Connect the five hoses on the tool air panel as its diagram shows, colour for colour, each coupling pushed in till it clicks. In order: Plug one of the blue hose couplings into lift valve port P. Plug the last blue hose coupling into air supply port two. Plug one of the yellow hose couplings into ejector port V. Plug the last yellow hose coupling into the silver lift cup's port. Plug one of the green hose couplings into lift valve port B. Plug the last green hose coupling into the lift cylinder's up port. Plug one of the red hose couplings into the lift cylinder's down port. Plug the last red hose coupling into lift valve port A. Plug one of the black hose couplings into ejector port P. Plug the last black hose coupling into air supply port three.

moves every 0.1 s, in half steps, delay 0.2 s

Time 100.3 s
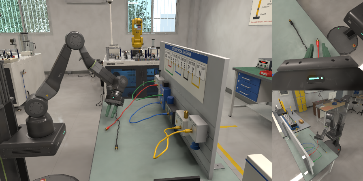C519 R461632509473577442410500543028e414521532

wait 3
R496506493
R490518485
R486536473
R484550467
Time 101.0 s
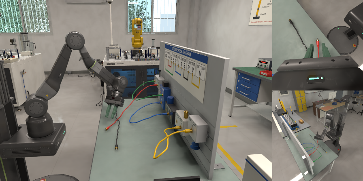C519 R461632509473577443409500543028e414521532

R486554473
R492548486
R495532496
R499516498
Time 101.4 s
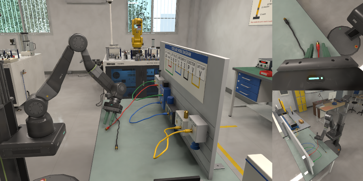C519 R459641503473577442410500543028e419524531

hold
hold
R497500499500500500472
hold
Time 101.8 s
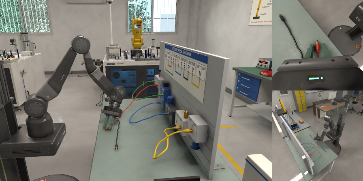C519 R459647502473577442410500543028e422526532

hold
hold
hold
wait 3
R500492500
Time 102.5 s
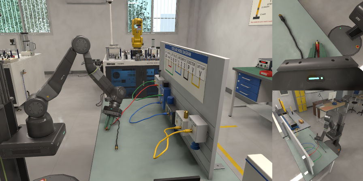C519 R458647503473577442410500543012e422526532

R500478500
R503450505500498500500
R507424512500492500500
R520410525500474500500
R532412536500456500500
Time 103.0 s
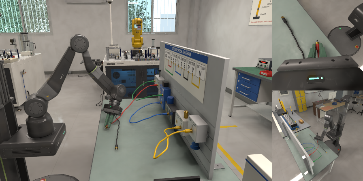C519 R459642503473577442409500542012e419524531

R539426544500444500500
R543440546500438500500
R547452549500436500500
R548458550500436500500
